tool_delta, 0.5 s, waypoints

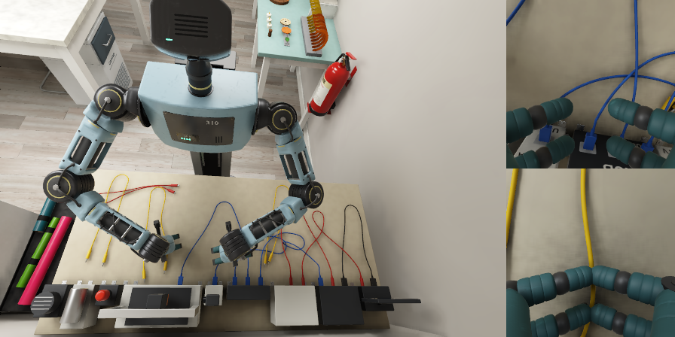R -216 980 147, -6 98 19, 95 0 32, 0, tips 19 -4 110, 19 7 111, -19 6 109, -19 -6 109. L 35 883 106, 0 100 1, 98 0 22, 26, tips 19 21 109, 19 -21 109, -19 -21 109, -19 22 109. Base. Camera 984, 11 88 46, 99 -13 0

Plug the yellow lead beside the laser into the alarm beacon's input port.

R522499509499501506501t500509493i500485488m500487490r500513490 L500500500t500501500i500499500m500500500r500500500 B500500500
